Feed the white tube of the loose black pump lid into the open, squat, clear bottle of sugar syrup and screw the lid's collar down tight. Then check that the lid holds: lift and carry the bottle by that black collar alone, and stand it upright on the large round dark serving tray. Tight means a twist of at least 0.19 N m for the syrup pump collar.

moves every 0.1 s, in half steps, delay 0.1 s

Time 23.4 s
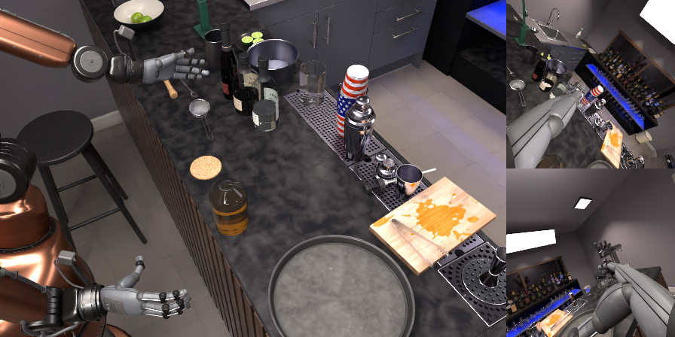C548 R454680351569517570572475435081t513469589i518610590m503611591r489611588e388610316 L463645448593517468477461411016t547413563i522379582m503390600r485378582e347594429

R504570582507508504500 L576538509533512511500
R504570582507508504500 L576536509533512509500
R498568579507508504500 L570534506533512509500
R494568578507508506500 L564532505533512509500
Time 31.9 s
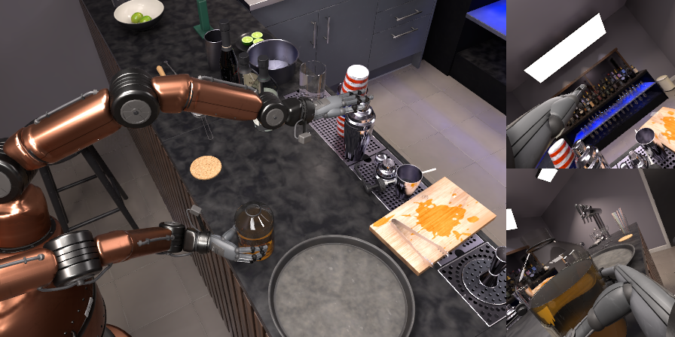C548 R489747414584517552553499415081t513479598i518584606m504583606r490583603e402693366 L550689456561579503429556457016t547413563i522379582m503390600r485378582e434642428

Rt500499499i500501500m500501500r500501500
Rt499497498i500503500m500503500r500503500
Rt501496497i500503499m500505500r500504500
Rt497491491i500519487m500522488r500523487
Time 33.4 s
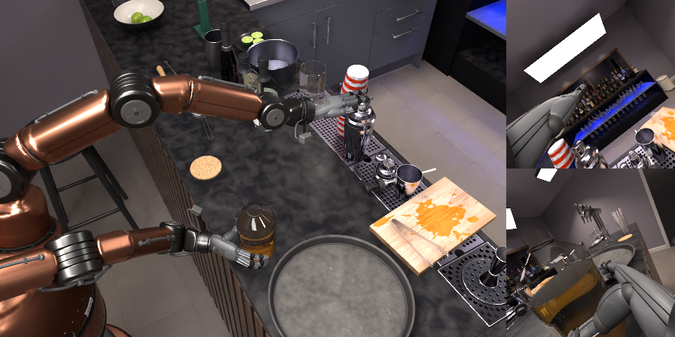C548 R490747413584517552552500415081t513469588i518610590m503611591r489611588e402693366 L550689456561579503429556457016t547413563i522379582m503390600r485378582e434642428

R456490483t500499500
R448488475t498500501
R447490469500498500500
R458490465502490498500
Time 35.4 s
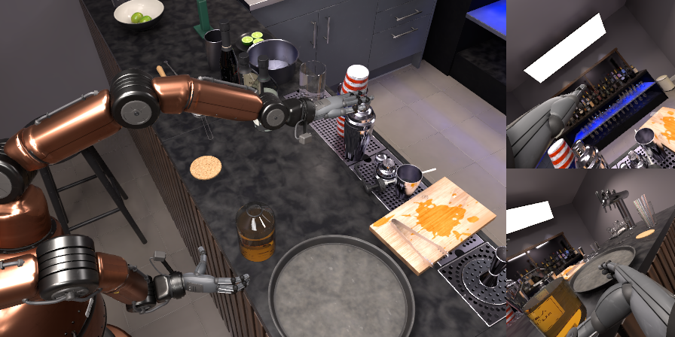C548 R473742393557514581582500443081t513468589i518610590m503611591r489611588e414668347 L550690456561579503429556457016t547413563i522379582m503390600r485378582e434643428

Re500500498 L500514500e500518498
Re498500498 L500516500e500518500
Re498500498 L498520500e500520500
R500496500e498500498 L498522500e500524500
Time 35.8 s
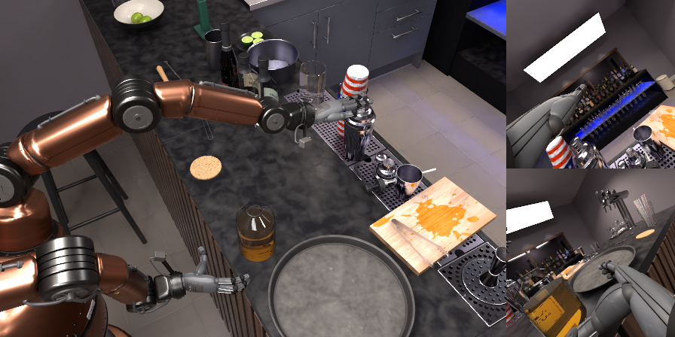C548 R473742393557514581582500443081t513468589i518610590m503611591r489611588e414668346 L550693456561579503429556457016t547413563i522379582m503390600r485378582e434646428

Re499502496 L498526500e500528500
Re497502495 L500528500e500530500
Re497502495 L500530500e500532500
Re495502495 L498534500e500534500
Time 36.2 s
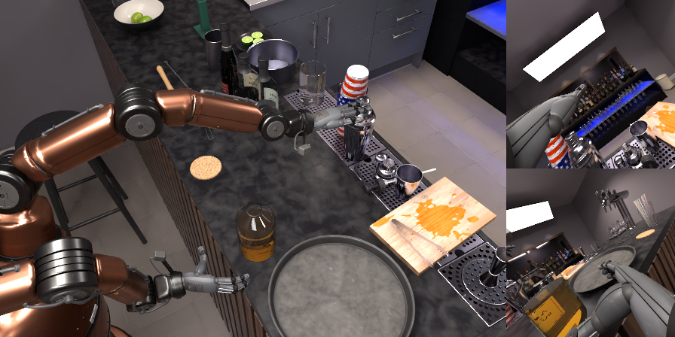C548 R473742393557513581582500443081t513468589i518610590m503611591r489611588e414668345 L550699456561579503429556457016t547413563i522379582m503390600r485378582e434652428

Re495504495 L498536500e500536500
Re493504493 L500536500e500538500
Re493504493 L500538500e500540500
Re491504494 L500542500e500542500
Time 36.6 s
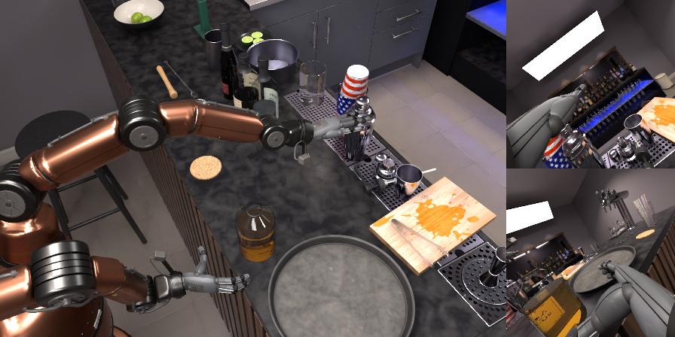C548 R473742393557513581582500443081t513468589i518610590m503611591r489611588e412669344 L550707456561579503429556457016t547413563i522379582m503390600r485378582e434660428

Re489504494 L498542500e500542500
Re489506492 L498542500e500542500
Re487506491 L500542500e500542500
Re487506491 L500544500e502542500
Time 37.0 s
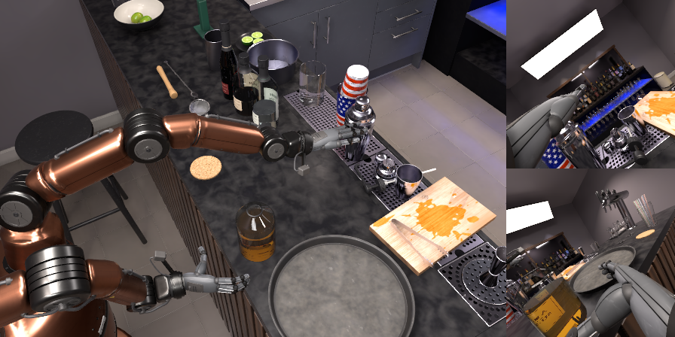C548 R473742393557513581582500443081t513468589i518610590m503611591r489611588e410670342 L550717456561579503429556457016t547413563i522379582m503390600r485378582e434670428

Re487506491 L498542500e500540500
Re486508491 L498542500e500542502
Re486508491 L500542500e500544500
Re486508491 L500540500e500542500
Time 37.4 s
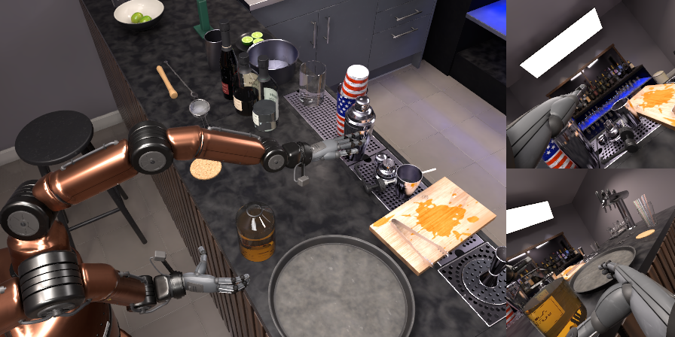C548 R473742393557513581582500443081t513468589i518610590m503611591r489611588e407672341 L550727456561579503429556457016t547413563i522379582m503390600r485378582e435679428

Re483508493 L500536498e500538500
Re483510493 L498538500e500540500
Re482510490 L498540500e500540500
Re482512490 L500540500e500540500
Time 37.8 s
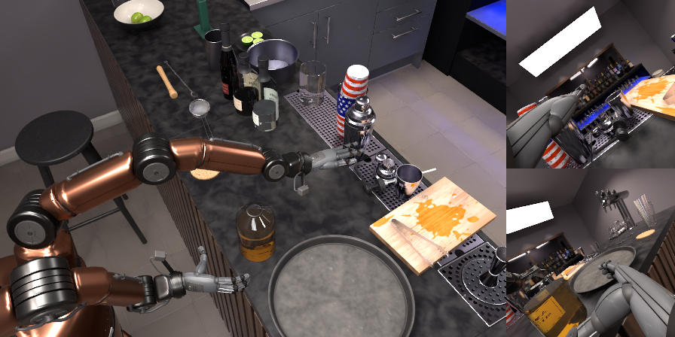C548 R473742393557513581582500443081t513468589i518610590m503611591r489611588e404673339 L550736456561579503429556457016t547413563i522379582m503390600r485378582e435688428

Re482512490 L500538500e500540500
Re482514490 L500536500e500538500
Re482514490 L498532500e498536500
Re479514492 L498530500e498534498
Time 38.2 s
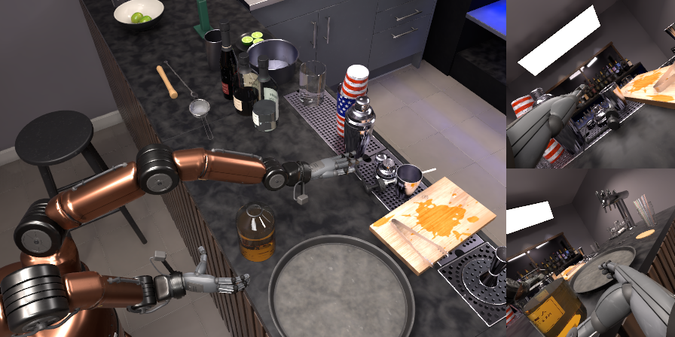C548 R473742393557513581582500443081t513468589i518610590m503611591r489611588e400676336 L550745456561579503429556457016t547413563i522379582m503390600r485378582e435697428

R498500500e481514492 L500528500e498534498
Re485512493 L500524500e500528500
Re489510496 L500522500e500524500
R500500500e491510496 L498522500e500520500
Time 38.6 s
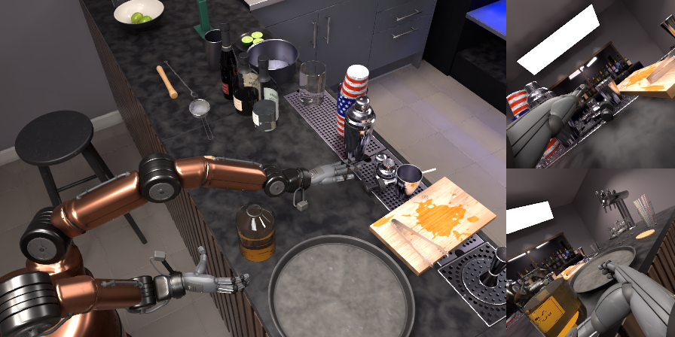C548 R473742393557514581582500443081t513468589i518610590m503611591r489611588e396679335 L550751456561579503429556457016t547413563i522379582m503390600r485378582e434704428

Re493508496 L498518502e500518500
Re495508497 L500514500e500514500
L500510500e500512500
L500508500e500510500
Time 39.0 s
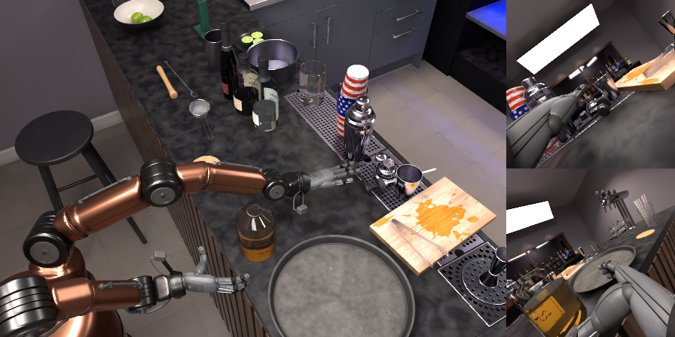C548 R473742393557514581582500443081t513468589i518610590m503611591r489611588e394680334 L550755456561579503429556457016t547413563i522379582m503390600r485378582e434708428

L500504500
hold
hold
hold
L509508504
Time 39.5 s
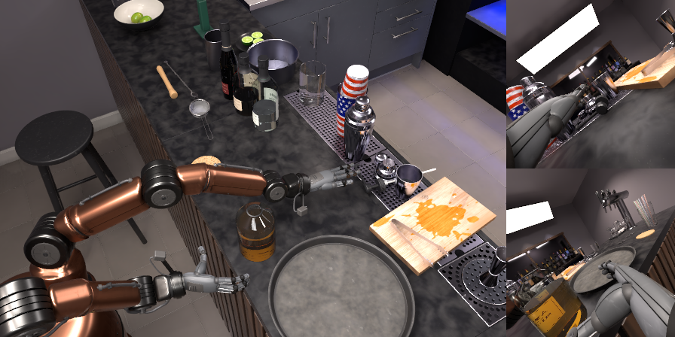C548 R473742393557513581582500443081t513468589i518610590m503611591r489611588e393681333 L550756456561579503429556457016t547413563i522379582m503390600r485378582e434709428

L521518508
L527522509
L527520509
L525518509
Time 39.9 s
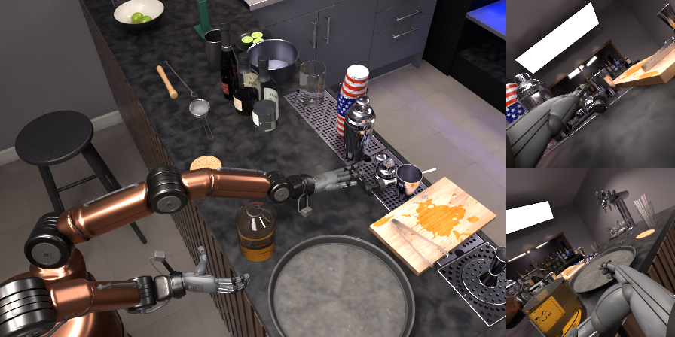C548 R473742393557514581582500443081t513468589i518610590m503611591r489611588e393681333 L554759458561579503429556457016t547413563i522379582m503390600r485378582e437717428

L521514506
L516510503
L510508500
hold
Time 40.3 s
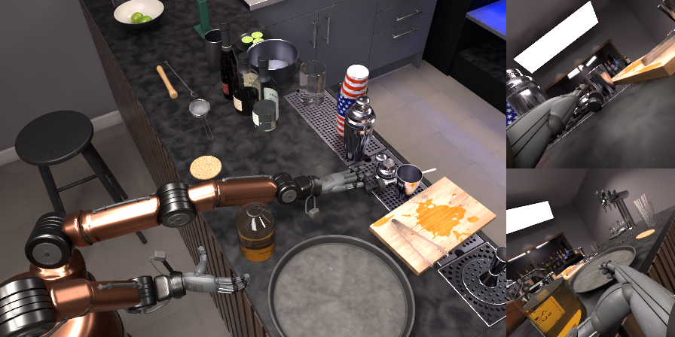C548 R473742393557514581582500443081t513468589i518610590m503611591r489611588e393681333 L559763460561580504429556457016t547413563i522379582m503390600r485378582e440732428

hold
hold
hold
L500500500
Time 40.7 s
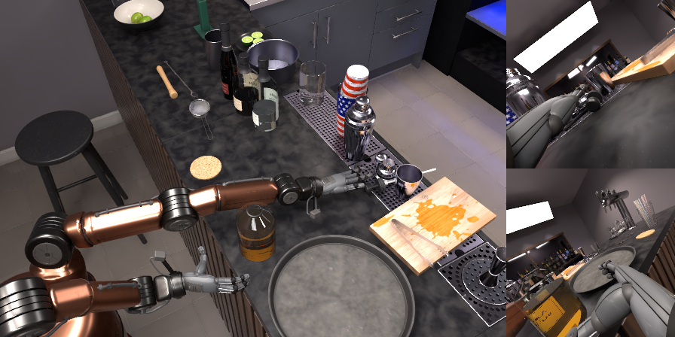C548 R473742393557513581582500443081t513468589i518610590m503611591r489611588e393681333 L560763460561579504429556457016t547413563i522379582m503390600r485378582e440736428

L500504500
L498508500
L498508500
L500508500
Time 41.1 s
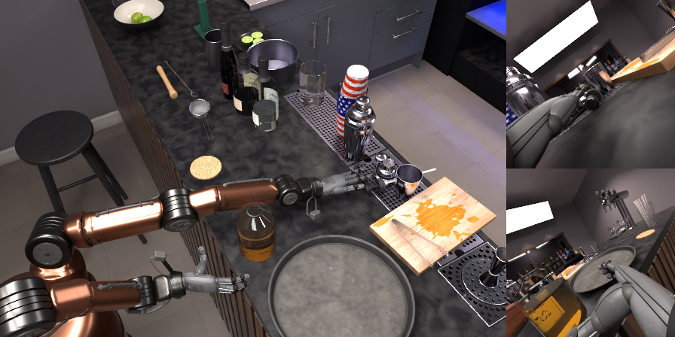C548 R473742393557514581582500443081t513468589i518610590m503611591r489611588e393681333 L560764460561579504429556457016t547413563i522379582m503390600r485378582e440736428

L500508500
L500508500
L498506500
L498510502m500502500
